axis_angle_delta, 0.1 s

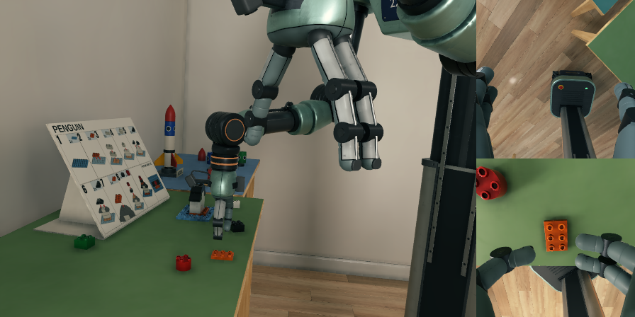R 415 -246 52, 0 0 -100, -59 -81 0, 39, tips 0 -29 130, 12 27 131, -12 27 131. L 593 190 314, 0 0 -100, 0 -100 0, 126, tips 0 75 145, 12 -74 147, -12 -74 147. Base. Camera 837 469 349, -53 -83 -15, -85 53 6

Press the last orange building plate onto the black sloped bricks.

right position: 0.1 0.0 -1.5; rotation: 0.07 -0.48 0.88 0.1; gripper: 3.8; thumb: 0.0 0.0 -0.1; index: 0.0 0.0 0.0; middle: 0.0 0.0 0.0
left position: 0.0 0.0 0.0
base: 0.0 0.0 0.0
